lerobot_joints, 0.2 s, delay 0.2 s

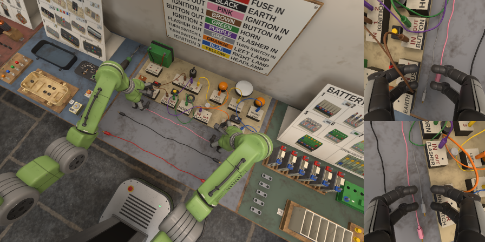R joints 18 5 56 47 68 -123 37, 604 -256 64, 25 36 -90, 97 -15 20, 22, tips 19 -19 131, 18 19 131, -18 19 131, -18 -19 131. L joints -5 10 39 67 54 -124 58, 615 108 59, 26 -21 -94, -96 -15 -23, 23, tips 19 19 131, 18 -19 131, -18 -19 131, -18 19 131. Torso joints 721. Base. Camera 361 -210 790, 29 16 -94, 46 -89 -1
{"right_j1.pos": 18.1, "right_j2.pos": 5.4, "right_j3.pos": 55.9, "right_j4.pos": 46.8, "right_j5.pos": 68.2, "right_j6.pos": -123.2, "right_j7.pos": 37.5, "right_grip.pos": 18, "right_thumb_x.pos": 18.6, "right_thumb_y.pos": -19.2, "right_thumb_z.pos": 130.8, "right_index_x.pos": 18.4, "right_index_y.pos": 19.1, "right_index_z.pos": 130.6, "right_middle_x.pos": -18.4, "right_middle_y.pos": 19.3, "right_middle_z.pos": 130.5, "right_ring_x.pos": -18.4, "right_ring_y.pos": -19.4, "right_ring_z.pos": 130.8, "left_j1.pos": -4.5, "left_j2.pos": 9.8, "left_j3.pos": 38.8, "left_j4.pos": 67.3, "left_j5.pos": 53.9, "left_j6.pos": -123.6, "left_j7.pos": 58.2, "left_grip.pos": 18, "left_thumb_x.pos": 18.7, "left_thumb_y.pos": 19.3, "left_thumb_z.pos": 130.6, "left_index_x.pos": 18.4, "left_index_y.pos": -19.2, "left_index_z.pos": 130.7, "left_middle_x.pos": -18.4, "left_middle_y.pos": -19.2, "left_middle_z.pos": 130.8, "left_ring_x.pos": -18.4, "left_ring_y.pos": 19.2, "left_ring_z.pos": 130.9, "t1.pos": 720.8, "forward.pos": 0.0, "left.pos": 0.0, "turn_left.pos": 0.0}

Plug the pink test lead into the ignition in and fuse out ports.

{"right_j1.pos": 17.9, "right_j2.pos": 8.2, "right_j3.pos": 51.0, "right_j4.pos": 48.3, "right_j5.pos": 52.0, "right_j6.pos": -124.1, "right_j7.pos": 28.7, "right_grip.pos": 18, "right_thumb_x.pos": 18.6, "right_thumb_y.pos": -19.3, "right_thumb_z.pos": 130.8, "right_index_x.pos": 18.4, "right_index_y.pos": 19.2, "right_index_z.pos": 130.7, "right_middle_x.pos": -18.4, "right_middle_y.pos": 19.9, "right_middle_z.pos": 130.5, "right_ring_x.pos": -18.4, "right_ring_y.pos": -19.5, "right_ring_z.pos": 131.1, "left_j1.pos": -9.9, "left_j2.pos": 10.1, "left_j3.pos": 38.5, "left_j4.pos": 64.6, "left_j5.pos": 48.0, "left_j6.pos": -129.7, "left_j7.pos": 58.6, "left_grip.pos": 18, "left_thumb_x.pos": 18.6, "left_thumb_y.pos": 19.6, "left_thumb_z.pos": 130.5, "left_index_x.pos": 18.4, "left_index_y.pos": -19.5, "left_index_z.pos": 130.5, "left_middle_x.pos": -18.4, "left_middle_y.pos": -20.0, "left_middle_z.pos": 130.4, "left_ring_x.pos": -18.4, "left_ring_y.pos": 19.9, "left_ring_z.pos": 130.4, "t1.pos": 720.9, "forward.pos": 0.0, "left.pos": 0.0, "turn_left.pos": 0.0}
